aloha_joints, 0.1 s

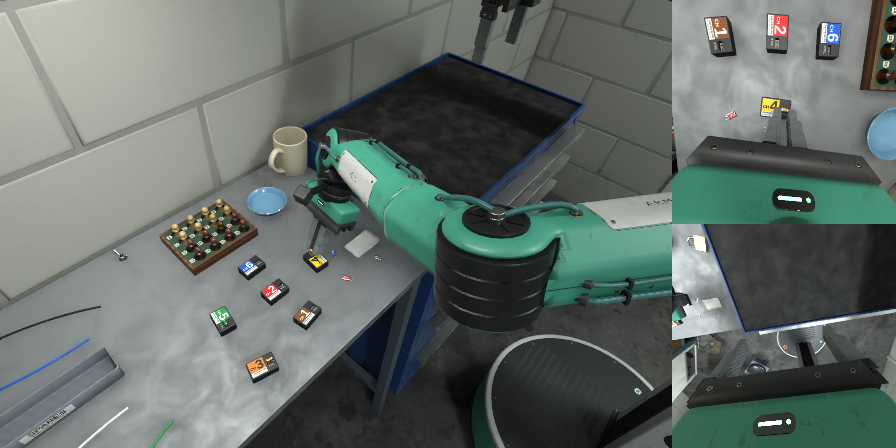R joints 101 1 -76 75 -83 106 -103, 568 108 1242, 0 0 -100, 0 -100 0, 110. L joints 84 55 -103 83 70 -81 116, 646 489 933, 4 34 -94, 99 -12 -1, 9. Torso joints 711. Camera 260 849 1545, 47 -51 -72, -72 -70 3
[1.473, 0.960, -1.790, 1.445, 1.222, -1.410, 2.017, 0.08, 1.756, 0.011, -1.331, 1.313, -1.450, 1.849, -1.801, 1.00, 0.711]

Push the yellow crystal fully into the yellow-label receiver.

[1.445, 0.998, -1.731, 1.399, 1.368, -1.350, 1.856, 0.02, 1.756, 0.011, -1.331, 1.311, -1.450, 1.849, -1.803, 1.00, 0.711]
